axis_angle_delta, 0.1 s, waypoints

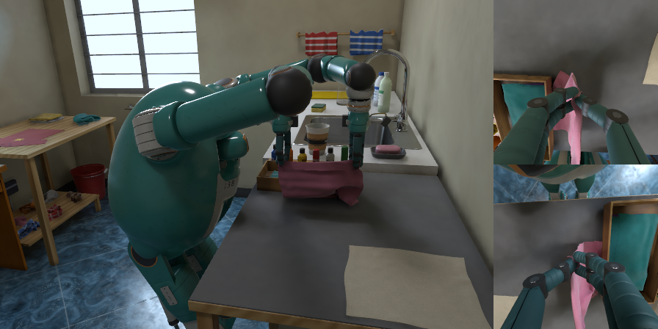R 284 44 141, -1 1 -100, -5 100 1, 0, tips 0 -6 145, 12 4 147, -12 5 147. L 492 60 144, 1 1 -100, 5 -100 -1, 0, tips 0 7 146, 12 -4 147, -12 -5 147. Base. Camera 516 -1000 524, -29 89 -35, 95 30 -4

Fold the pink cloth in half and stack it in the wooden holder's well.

right position: 0.2 -2.1 -2.0; rotation: -0.98 -0.21 0.00 0.6; thumb: 0.0 2.1 -1.2; index: 0.0 -1.6 -0.8; middle: 0.0 -1.7 -0.9
left position: 0.1 -2.1 -1.8; rotation: -0.63 -0.78 0.05 0.2; gripper: 0.0; thumb: 0.0 -2.3 -1.2; index: 0.0 1.7 -0.9; middle: 0.0 1.8 -1.0
base: 0.0 0.0 0.0
